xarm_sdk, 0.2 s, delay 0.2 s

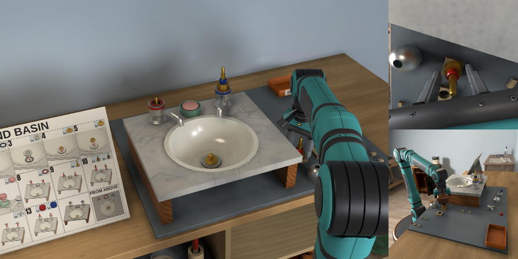R 511 -149 48, 0 0 -100, 80 60 0, 48. Camera -496 402 924, 79 -18 -58, -25 -97 -3
arm.set_servo_cartesian([511.5, -149.0, 47.9, 179.8, 0.0, 126.5])
arm.set_gripper_position(367)

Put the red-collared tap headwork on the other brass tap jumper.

arm.set_servo_cartesian([511.1, -149.1, 40.7, 179.8, 0.1, 126.5])
